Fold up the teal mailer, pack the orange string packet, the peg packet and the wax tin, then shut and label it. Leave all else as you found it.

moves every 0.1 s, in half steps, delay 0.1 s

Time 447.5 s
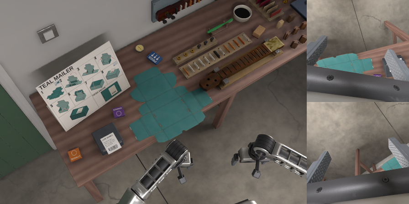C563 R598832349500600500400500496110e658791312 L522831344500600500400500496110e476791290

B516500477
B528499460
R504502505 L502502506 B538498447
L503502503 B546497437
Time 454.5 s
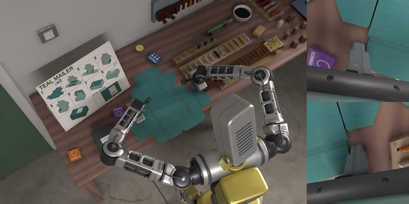C563 R559908477491598515451482585000e624824445 L479908432491598516549518415000e460830359

hold
R506504492 L506504492
R508502487 L509502484497498499500
R507502489499496498500 L514500474497494499500
R502502495500492500500 L516500473497492499500
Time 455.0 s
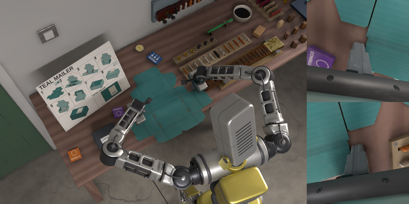C563 R559908476491598516451482585000e625823445 L480908431491598516549518415000e460830359

R500502500498492501500 L509500484500494500500
R500494500 L502494495
R496460508 L496460506e497502491
R490426514 L490428514e499492490
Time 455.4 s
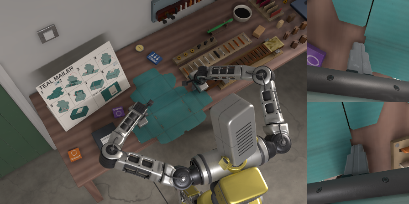C563 R559908476490598515447482583000e626823445 L482908427490598515553518417000e459830356

R491440512 L493442511e501488496
L498476505e503490501
hold
hold
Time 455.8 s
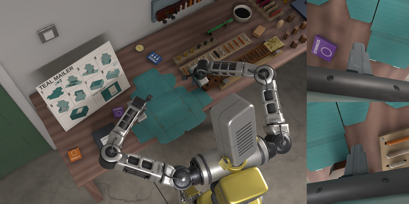C563 R558898478490598515447482583000e626819444 L481897429491598515553518417000e459828355

R513500472504494518510 L497488499503488478510
R527500444507488538520 L494476500506478456514
R536496428508484548500 L493468498506474445500
R535496426507484549510e638522488 L493468498506474445507
